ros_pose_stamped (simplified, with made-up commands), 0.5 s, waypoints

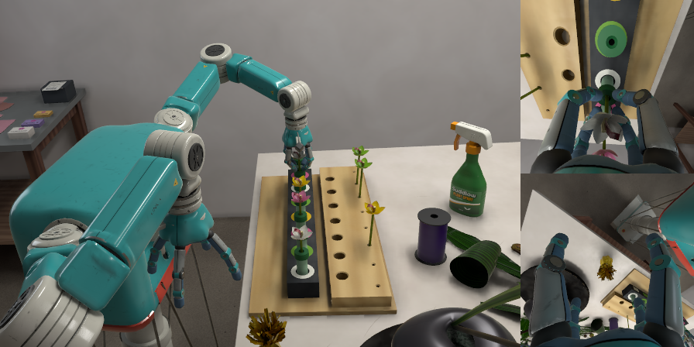R 270 -261 310, 0 0 -100, 0 100 0, 126, tips 0 -73 123, 72 0 123, 0 72 123, -72 0 123. L 337 446 135, 1 6 -100, -54 -84 -6, 25, tips 0 19 123, 18 0 122, 0 -20 123, -19 0 123. Base. Camera 562 -931 869, -21 85 -47, 98 20 -7
right_pose: {position: {x: 0.2701, y: -0.2609, z: 0.3100}, orientation: {x: 0.000, y: -1.000, z: 0.000, w: 0.002}}
right_gripper: {position: 0.1261}
right_thumb: {thumb_x: 0.0000, thumb_y: -0.0726, thumb_z: 0.1232}
right_index: {index_x: 0.0724, index_y: 0.0000, index_z: 0.1233}
right_middle: {middle_x: 0.0000, middle_y: 0.0724, middle_z: 0.1233}
right_ring: {ring_x: -0.0724, ring_y: 0.0000, ring_z: 0.1233}
left_pose: {position: {x: 0.3372, y: 0.4464, z: 0.1353}, orientation: {x: -0.960, y: 0.279, z: 0.003, w: 0.030}}
left_gripper: {position: 0.0253}
left_thumb: {thumb_x: 0.0000, thumb_y: 0.0189, thumb_z: 0.1234}
left_index: {index_x: 0.0180, index_y: 0.0000, index_z: 0.1224}
left_middle: {middle_x: 0.0000, middle_y: -0.0198, middle_z: 0.1232}
left_ring: {ring_x: -0.0187, ring_y: 0.0000, ring_z: 0.1226}
base: {forward: 0.0000, left: 0.0000, turn_left: 0.000}

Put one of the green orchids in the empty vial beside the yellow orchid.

right_pose: {position: {x: 0.2704, y: -0.2609, z: 0.3099}, orientation: {x: 0.000, y: -1.000, z: 0.000, w: 0.002}}
left_pose: {position: {x: 0.3455, y: 0.4491, z: 0.1833}, orientation: {x: -0.959, y: 0.281, z: 0.003, w: 0.030}}
left_gripper: {position: 0.0648}
left_thumb: {thumb_x: 0.0000, thumb_y: 0.0392, thumb_z: 0.1234}
left_index: {index_x: 0.0391, index_y: 0.0000, index_z: 0.1234}
left_middle: {middle_x: 0.0000, middle_y: -0.0395, middle_z: 0.1232}
left_ring: {ring_x: -0.0394, ring_y: 0.0000, ring_z: 0.1234}
